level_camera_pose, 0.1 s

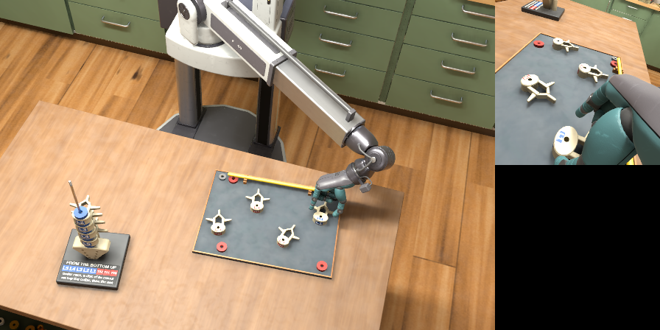R 261 1553 1000, -13 92 -38, -95 0 33, 33, tips 15 12 122, 15 83 123, 7 36 87, -9 31 78, -19 32 70. Base. Camera 1615, 2 80 60, 100 -3 0
R565888500487592462405500533033t500500500i500500500m500500500r500500500l500500500 B500500500

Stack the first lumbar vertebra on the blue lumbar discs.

R565889500487592462405500532031t500502500m500500499r500500499l500500501
